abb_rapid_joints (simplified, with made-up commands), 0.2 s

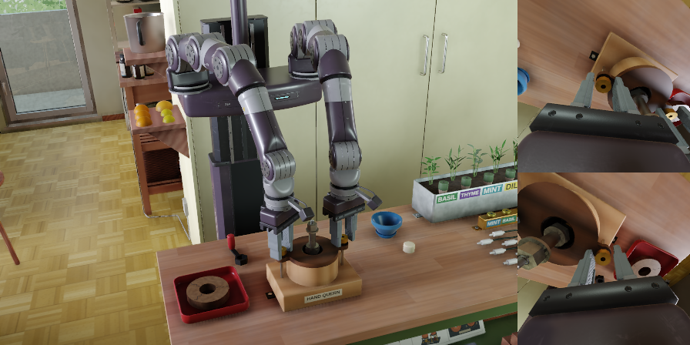R joints -14 81 -2 63 0 37 157, 559 -65 132, 0 0 -100, 61 -79 0, 35. L joints -11 78 4 62 0 37 -151, 556 97 131, -1 0 -100, 31 -95 -1, 35. Torso joints 912. Base. Camera 1555 -349 807, -89 21 -41, 25 97 -5
T_ROB_R: MoveAbsJ [-14.0,81.5,-1.6,62.9,0.0,37.0,156.5], v10, fine, tool0;
T_ROB_R: g_MoveTo 35.4;
T_ROB_L: MoveAbsJ [-10.6,78.0,4.1,61.9,-0.2,36.6,-151.2], v10, fine, tool0;
T_ROB_L: g_MoveTo 35.4;
Set_torso [911.8];
Set_base [0.0,0.0,0.0];

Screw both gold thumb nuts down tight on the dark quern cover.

T_ROB_R: MoveAbsJ [-14.1,81.0,-0.8,62.9,0.1,36.5,128.2], v20, fine, tool0;
T_ROB_R: g_MoveTo 40.4;
T_ROB_L: MoveAbsJ [-10.7,77.6,4.7,62.0,-0.4,36.4,-122.7], v20, fine, tool0;
T_ROB_L: g_MoveTo 40.4;
Set_base [-0.1,-0.1,0.0];
